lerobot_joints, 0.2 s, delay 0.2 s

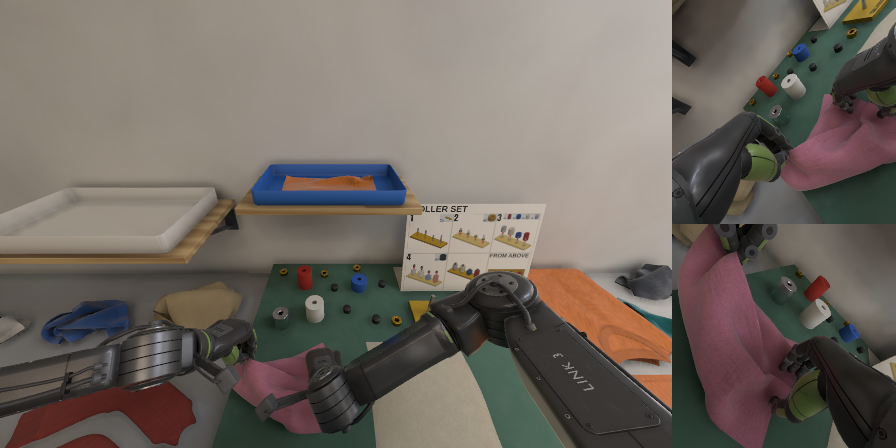R joints 80 10 -116 114 -149 79 -72, 373 43 15, 1 0 -100, 98 22 1, 41, tips 14 20 124, 21 73 124, 4 79 125, -12 78 121, -28 80 109. L joints 72 70 -91 138 39 -60 60, 382 198 104, 3 -1 -100, -94 33 -3, 0, tips 15 -53 119, 22 -58 126, 4 -56 125, -12 -50 122, -28 -52 109. Torso joints 469. Base. Head 0 32. Camera 110 1 612, 85 0 -52, 0 -100 0
{"right_j1.pos": 80.1, "right_j2.pos": 10.0, "right_j3.pos": -115.5, "right_j4.pos": 114.4, "right_j5.pos": -149.4, "right_j6.pos": 79.2, "right_j7.pos": -71.6, "right_grip.pos": 43, "right_thumb_x.pos": 13.9, "right_thumb_y.pos": 19.6, "right_thumb_z.pos": 124.0, "right_index_x.pos": 20.5, "right_index_y.pos": 72.8, "right_index_z.pos": 124.4, "right_middle_x.pos": 3.8, "right_middle_y.pos": 79.0, "right_middle_z.pos": 124.6, "right_ring_x.pos": -12.2, "right_ring_y.pos": 78.3, "right_ring_z.pos": 121.5, "right_little_x.pos": -27.6, "right_little_y.pos": 79.8, "right_little_z.pos": 109.4, "left_j1.pos": 71.8, "left_j2.pos": 70.1, "left_j3.pos": -90.6, "left_j4.pos": 137.6, "left_j5.pos": 39.4, "left_j6.pos": -60.0, "left_j7.pos": 60.2, "left_grip.pos": 0, "left_thumb_x.pos": 15.1, "left_thumb_y.pos": -53.0, "left_thumb_z.pos": 118.8, "left_index_x.pos": 22.1, "left_index_y.pos": -58.3, "left_index_z.pos": 126.0, "left_middle_x.pos": 4.3, "left_middle_y.pos": -56.1, "left_middle_z.pos": 125.4, "left_ring_x.pos": -12.3, "left_ring_y.pos": -49.8, "left_ring_z.pos": 121.7, "left_little_x.pos": -27.8, "left_little_y.pos": -51.8, "left_little_z.pos": 109.3, "t1.pos": 469.1, "forward.pos": 0.0, "left.pos": 0.0, "turn_left.pos": 0.0, "pan.pos": 0.1, "tilt.pos": 31.5}

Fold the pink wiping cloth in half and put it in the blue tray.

{"right_j1.pos": 79.7, "right_j2.pos": 9.8, "right_j3.pos": -115.9, "right_j4.pos": 113.9, "right_j5.pos": -150.3, "right_j6.pos": 79.3, "right_j7.pos": -71.2, "right_grip.pos": 37, "right_thumb_x.pos": 15.4, "right_thumb_y.pos": 22.7, "right_thumb_z.pos": 123.8, "right_index_x.pos": 20.5, "right_index_y.pos": 71.9, "right_index_z.pos": 125.3, "right_middle_x.pos": 3.8, "right_middle_y.pos": 74.6, "right_middle_z.pos": 124.8, "right_ring_x.pos": -12.2, "right_ring_y.pos": 68.9, "right_ring_z.pos": 121.5, "right_little_x.pos": -27.7, "right_little_y.pos": 71.0, "right_little_z.pos": 109.4, "left_j1.pos": 71.8, "left_j2.pos": 70.1, "left_j3.pos": -90.6, "left_j4.pos": 137.5, "left_j5.pos": 39.6, "left_j6.pos": -59.8, "left_j7.pos": 60.1, "left_grip.pos": 0, "left_thumb_x.pos": 21.0, "left_thumb_y.pos": -79.0, "left_thumb_z.pos": 100.7, "left_index_x.pos": 19.4, "left_index_y.pos": -33.1, "left_index_z.pos": 114.1, "left_middle_x.pos": 5.1, "left_middle_y.pos": -42.7, "left_middle_z.pos": 118.7, "left_ring_x.pos": -12.3, "left_ring_y.pos": -50.4, "left_ring_z.pos": 121.7, "left_little_x.pos": -27.7, "left_little_y.pos": -52.5, "left_little_z.pos": 109.3, "t1.pos": 469.0, "forward.pos": 0.2, "left.pos": 0.0, "turn_left.pos": 0.0, "pan.pos": 0.3, "tilt.pos": 31.6}
